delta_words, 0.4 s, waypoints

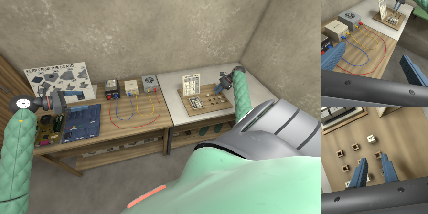R 462 765 803, -51 86 -3, -6 0 100, 28. L -402 502 461, 74 42 53, 58 1 -82, 110. Base. Camera 839, 0 77 64, 100 0 0

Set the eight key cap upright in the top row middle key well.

R right 20 down 10 away 15 ccw 10 tipright 1 L right 0 tipaway 0 B500500500
